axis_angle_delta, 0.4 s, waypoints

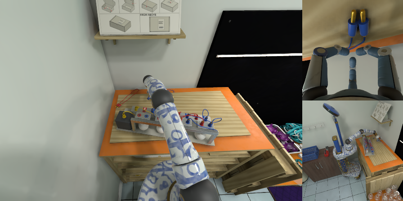R 793 69 903, 48 -25 -84, 77 58 27, 19, tips 0 -17 132, 15 9 132, -15 9 132. Base. Head -3 46. Camera 21 147 1597, 70 -4 -72, -5 -100 0

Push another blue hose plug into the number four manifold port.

position: 0.7 -0.8 -2.1; rotation: 0.56 -0.80 -0.21 0.1; thumb: 0.0 0.0 0.0; index: 0.0 0.0 0.0; middle: 0.0 0.0 0.0
base: 0.0 0.0 0.0
head: 0.0 0.1
